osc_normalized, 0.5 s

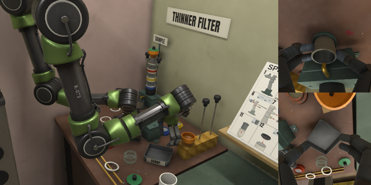R 490 -211 92, 0 0 -100, -18 -98 0, 62, tips 0 -40 139, 12 39 139, -12 39 139. L 461 -29 25, 24 -8 -97, 34 94 1, 41, tips 0 29 129, 12 -29 130, -12 -29 130. Base. Camera -112 -847 695, 52 74 -42, 83 -56 5

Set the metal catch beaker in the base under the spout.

[0.000, 0.000, 0.000, 0.000, 0.000, 0.000, 0.02, 0.000, 0.000, 0.000, 0.000, 0.000, 0.000, 0.000, 0.000, 0.000, 0.000, 0.003, 0.001, 0.000, 0.000, 0.000, 0.15, 0.000, 0.080, 0.045, 0.000, -0.074, 0.047, 0.000, -0.070, 0.041, 0.000, 0.000, 0.000]
